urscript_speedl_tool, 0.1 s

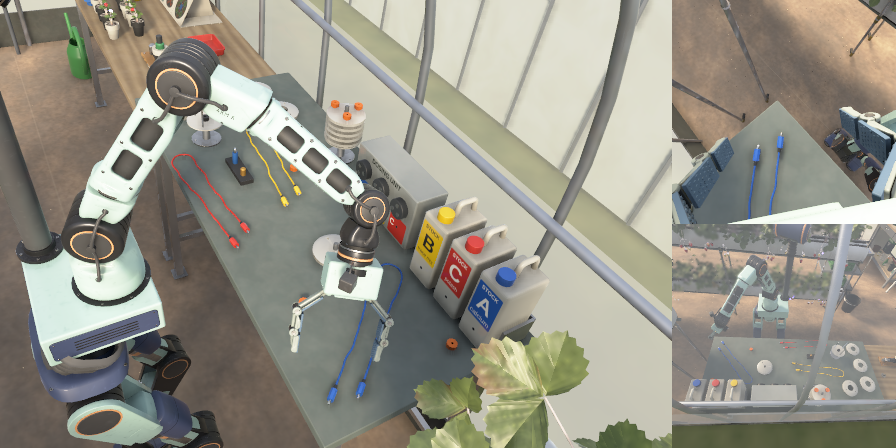R 92 848 556, -10 86 -50, -99 -12 -2, 138. Base. Camera 1015, 8 68 73, 99 -11 0

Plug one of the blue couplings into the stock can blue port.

speedl(in_tool([-0.085, -0.047, 0.077, 0.00, -0.11, 0.50]), a=5)
rq_move(0)
set_base([0.000, 0.000, 0.00])
